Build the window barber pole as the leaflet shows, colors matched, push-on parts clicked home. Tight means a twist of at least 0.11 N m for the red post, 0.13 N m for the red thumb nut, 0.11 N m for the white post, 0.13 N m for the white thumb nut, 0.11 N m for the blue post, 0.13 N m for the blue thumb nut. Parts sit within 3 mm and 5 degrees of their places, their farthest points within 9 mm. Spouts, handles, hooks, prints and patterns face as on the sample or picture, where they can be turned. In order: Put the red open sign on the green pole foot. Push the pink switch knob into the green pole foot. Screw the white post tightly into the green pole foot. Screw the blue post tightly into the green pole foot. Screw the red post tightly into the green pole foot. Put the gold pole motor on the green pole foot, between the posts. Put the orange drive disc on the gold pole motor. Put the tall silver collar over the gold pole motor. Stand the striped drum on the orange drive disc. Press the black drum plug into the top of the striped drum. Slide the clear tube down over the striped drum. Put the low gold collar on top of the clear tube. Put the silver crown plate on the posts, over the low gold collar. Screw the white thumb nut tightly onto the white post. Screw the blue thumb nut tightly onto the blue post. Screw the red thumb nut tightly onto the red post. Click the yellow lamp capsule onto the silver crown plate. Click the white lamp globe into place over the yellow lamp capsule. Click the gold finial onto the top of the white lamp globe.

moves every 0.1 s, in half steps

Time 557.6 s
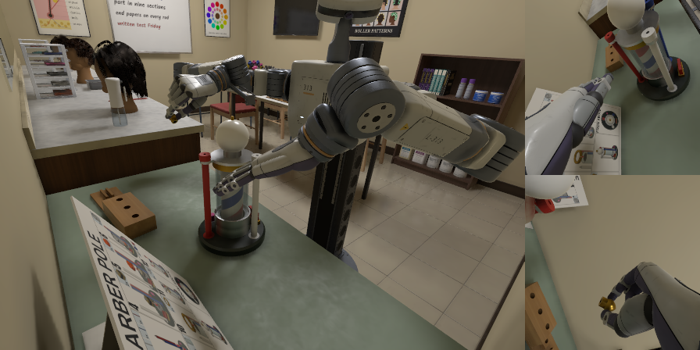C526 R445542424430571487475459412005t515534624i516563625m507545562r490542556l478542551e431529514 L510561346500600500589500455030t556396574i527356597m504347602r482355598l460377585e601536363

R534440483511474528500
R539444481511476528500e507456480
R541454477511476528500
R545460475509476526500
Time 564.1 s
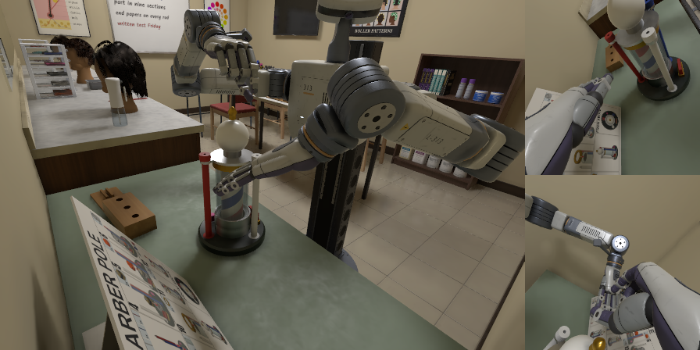C526 R493522393526588460548452426017t543537622i515592625m505545594r490539577l480538563e435530494 L510561346500600500589500455030t556396574i527356597m504347602r482355598l460377585e601536363

Rt536559461i510558474m498596532r492579546l488542544
Rt502560455i509538476m500595501r493598515l477575525
Rt489539470i507516486r496576484l483572500
Rt485518487i503506493m501518488l493542484
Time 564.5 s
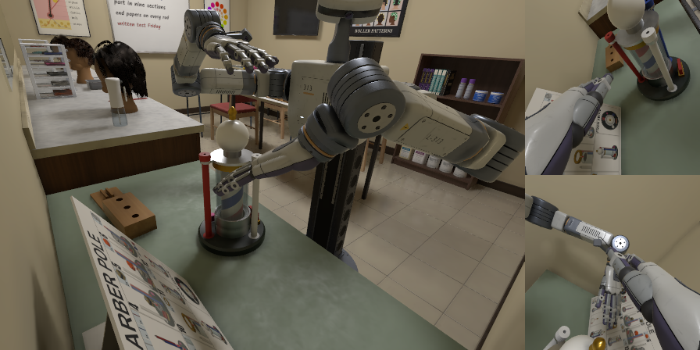C526 R493522393526588460548452426028t564600575i525641600m504644612r482633608l459606599e435530494 L510561346500600500589500455030t556396574i527356597m504347602r482355598l460377585e601536363

Rt492504500m500509491r500511490l500515488
R500504500t499500500m500507493l502507493
R500520500t499501500
R500540500r500501499l501502498
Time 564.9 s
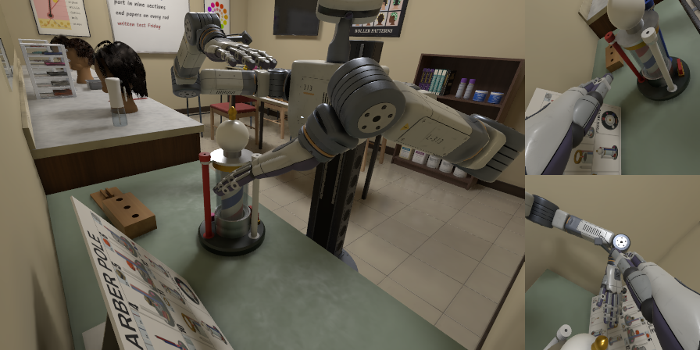C526 R493524393526588460548452426030t558603574i526643597m504654602r482644598l460622585e435531494 L510561346500600500589500455030t556396574i527356597m504347602r482355598l460377585e601536363

R500564500t500501500
R498580500502500500500t499500500
R498586500t501500500e495540520
R500578500t498501500
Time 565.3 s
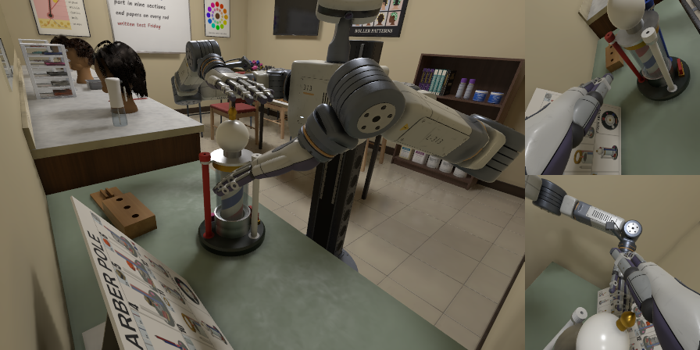C526 R493538393526588461548453426030t558603574i526643597m504654602r482645597l460623585e435539497 L510561346500600500589500455030t556396574i527356597m504347602r482355598l460377585e601536363

R500562500t497501500
R500548498t498500500
R500536496t499500500
R502530496
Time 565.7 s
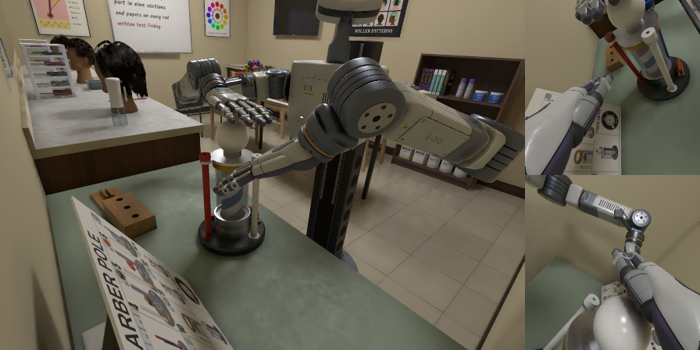C526 R493549393526588461548453426030t555604574i526643597m504654602r482645597l460623585e435544499 L510561346500600500589500455030t556396574i527356597m504347602r482355598l460377585e601536363

R500526496
R500528496
R498528496
hold
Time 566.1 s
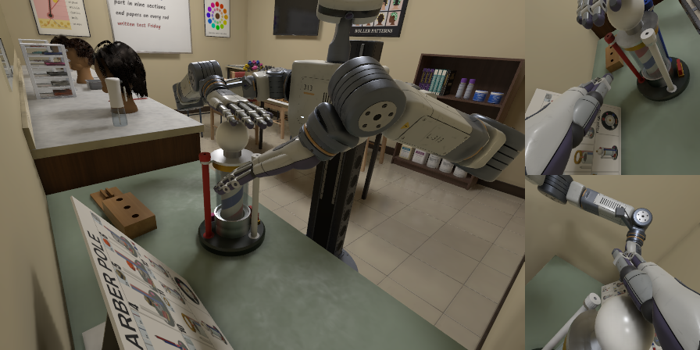C526 R493549393525588460549453426029t555604574i526643597m504654602r482645597l460623585e435545498 L510560346500600500589500455030t556396574i527356597m504347602r482355598l460377585e601536363

hold
R498516500
R498504502
R498494502
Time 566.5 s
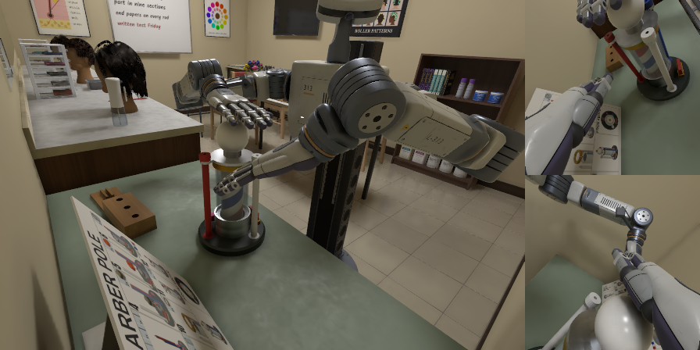C526 R493549393525589461549454426029t555604574i526643597m504654602r482645597l460623585e435544498 L510561346500600500589500455030t556396574i527356597m504347602r482355598l460377585e601536363

R500484504
R500466504
R502450508
R507438528506498504500e494452506
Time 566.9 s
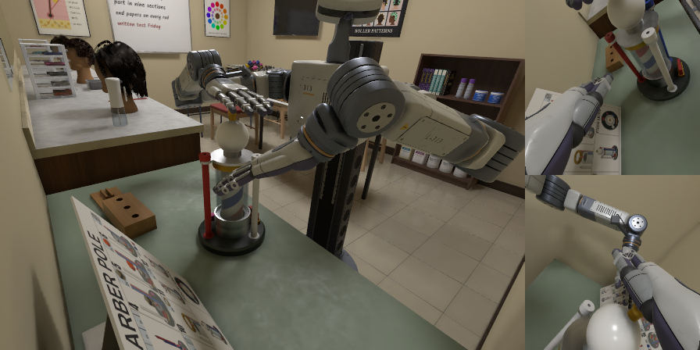C526 R493542394526589461548454426029t555604574i526643597m504654602r482645597l460623585e435542498 L510561346500600500589500455030t556396574i527356597m504347602r482355598l460377585e601536363

R515430554512500508500
R520426577516500510500
R524430587518500512500
R524434589520500513500
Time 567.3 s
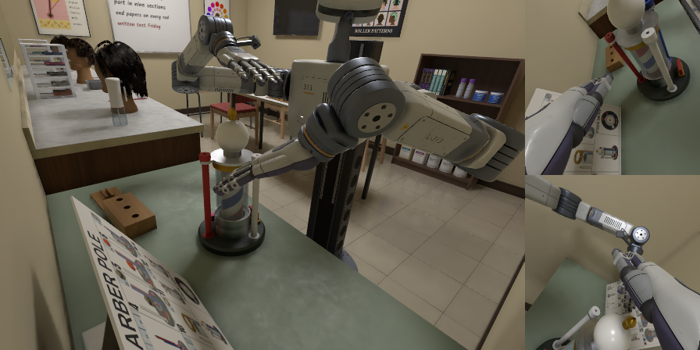C526 R497528410518594471552466421029t555604574i526643597m504654602r482645597l460623585e433529502 L510561346500600500589500455030t556396574i527356597m504347602r482355598l460377585e601536363

R524434589522500513500
R524434589522500513500
R524434589520500513500e509430518
R524436587520500513500e514430516
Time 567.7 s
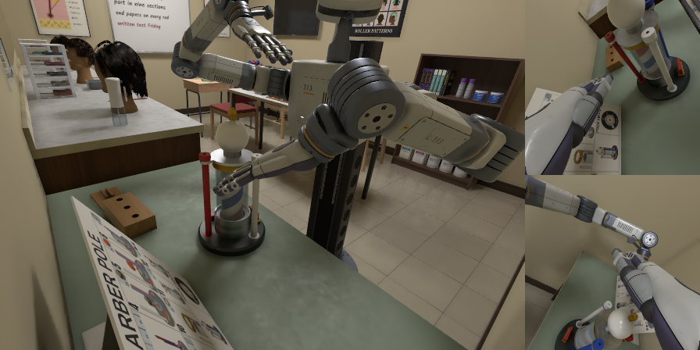C526 R501516426511598483553480418029t555604574i526643597m504654602r482645597l460623585e434515506 L510561346500600500589500455030t556396574i527356597m504347602r482355598l460377585e601536363

R524436587520498513500e516432514
R522438581520498513500e518436510
R518446571518500510500
R515460552514500506500
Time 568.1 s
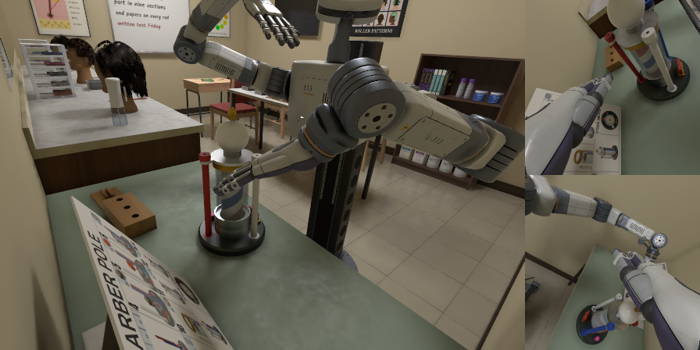C526 R505503445502600497555497416029t555604574i526643597m504654602r482645597l460623585e437503509 L510561346500600500589500455030t556396574i527356597m504347602r482355598l460377585e601536363

R511472536508500504500
R504488518504500502500
R500496506
hold
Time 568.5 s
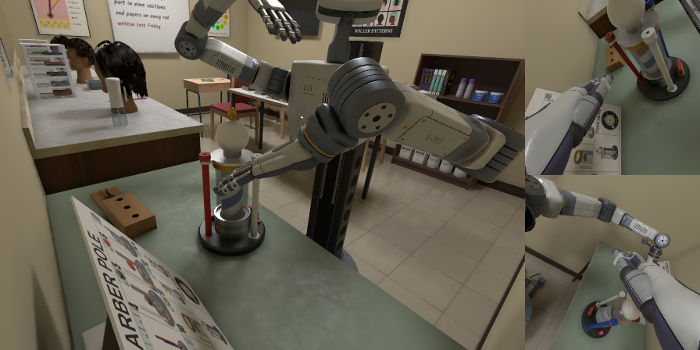C526 R506501448500600500555500416029t555604574i526643597m504654602r482645597l460623585e438499509 L510561346500600500589500455030t556396574i527356597m504347602r482355598l460377585e601536363

hold
hold
hold
hold
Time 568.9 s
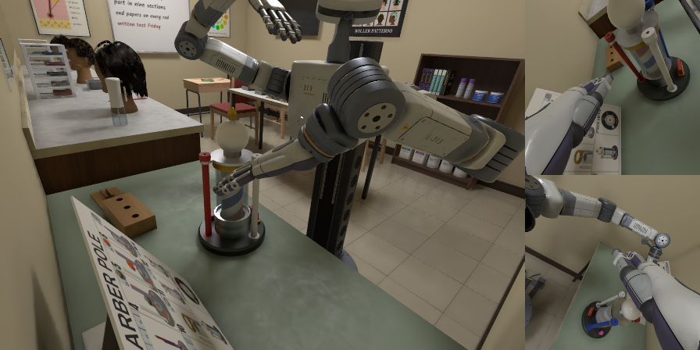C526 R506501448500600500555500416029t555604574i526643597m504654602r482645597l460623585e438499509 L510561346500600500589500455030t556396574i527356597m504347602r482355598l460377585e601536363

hold
hold
hold
hold
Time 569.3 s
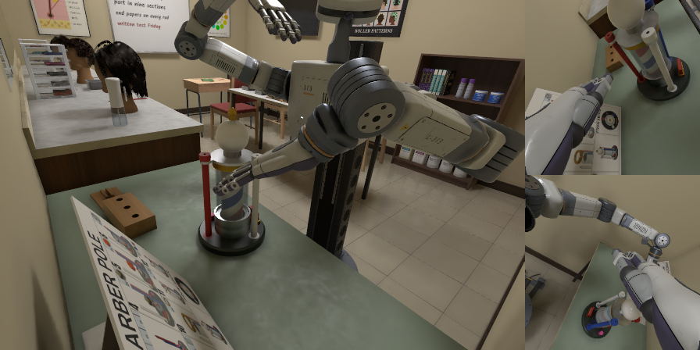C526 R506501448500600500555500416029t555604574i526643597m504654602r482645597l460623585e438499509 L510561346500600500589500455030t556396574i527356597m504347602r482355598l460377585e601536363

done
